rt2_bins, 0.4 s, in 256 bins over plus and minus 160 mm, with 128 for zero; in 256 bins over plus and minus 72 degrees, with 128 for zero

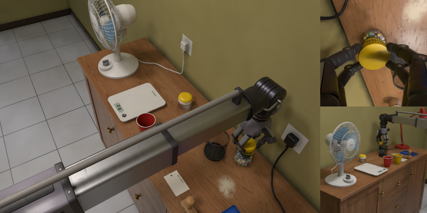R 67 -906 104, 0 -2 -100, 19 98 -2, 40, tips 19 -27 146, 18 29 146, -18 30 147, -18 -27 145. Camera -251 -362 868, 59 -35 -73, -50 -87 0

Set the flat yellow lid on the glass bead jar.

0 128 128 131 128 128 128 203 128 128 128 128 128 128 128 128 128 128 128 128
